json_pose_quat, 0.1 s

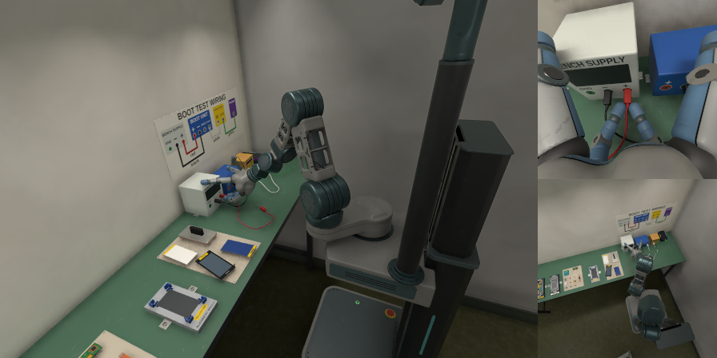R 625 17 57, 79 12 -61, -41 -64 -65, 124, tips 0 -126 136, 126 0 136, 0 17 158, -17 0 159. Base. Camera 6 752 635, 42 -76 -49, -89 -44 -9
{"arm": {"position": [0.625, 0.017, 0.057], "rotation": [0.235, -0.822, 0.356, -0.376], "gripper": 0.124, "thumb": [0.000, -0.126, 0.136], "index": [0.126, 0.000, 0.136], "middle": [0.000, 0.017, 0.158], "ring": [-0.017, 0.000, 0.159]}, "base": [0.000, 0.000, 0.000]}

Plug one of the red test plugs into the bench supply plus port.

{"arm": {"position": [0.625, 0.016, 0.057], "rotation": [0.235, -0.822, 0.357, -0.376], "gripper": 0.107, "index": [0.126, 0.000, 0.135], "middle": [0.000, 0.007, 0.155], "ring": [-0.004, 0.000, 0.154]}}
